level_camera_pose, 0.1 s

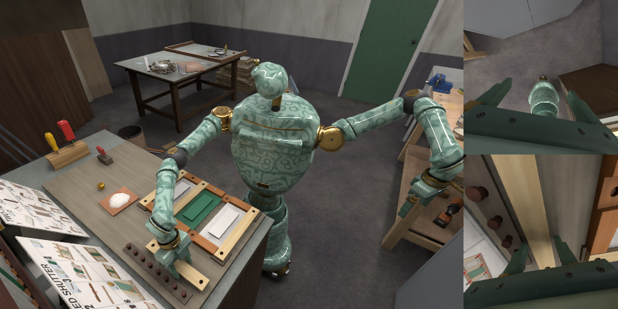R -157 782 391, 21 97 -15, 55 1 84, 52. L 629 610 512, 0 100 0, -91 0 -42, 110. Base. Camera 827, 1 61 80, 100 -1 0
R461696348521597485555501584052 L657652378500600500409500458110 B500500500

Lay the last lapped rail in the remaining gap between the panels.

R461696348521597485556501583030
